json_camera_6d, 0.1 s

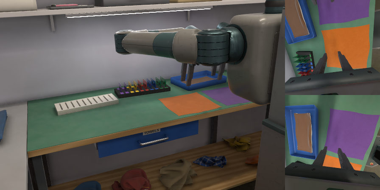R 415 -109 1501, -3 86 51, 40 48 -78, 46. L 231 -73 1430, -4 86 51, 39 49 -78, 47. Base. Camera 534, -4 -94 -34
{"right": {"position": [0.415, -0.109, 1.501], "rotation": [0.918, -0.175, 0.356, 0.396, 0.477, -0.785], "gripper": 0.046}, "left": {"position": [0.231, -0.073, 1.430], "rotation": [0.920, -0.165, 0.355, 0.389, 0.485, -0.783], "gripper": 0.047}, "base": [0.000, 0.000, 0.000]}

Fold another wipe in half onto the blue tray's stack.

{"right": {"position": [0.382, -0.077, 1.463], "rotation": [0.930, -0.161, 0.331, 0.368, 0.353, -0.860], "gripper": 0.049}, "left": {"position": [0.195, -0.043, 1.397], "rotation": [0.931, -0.153, 0.333, 0.366, 0.361, -0.858], "gripper": 0.049}, "base": [0.000, 0.000, 0.000]}
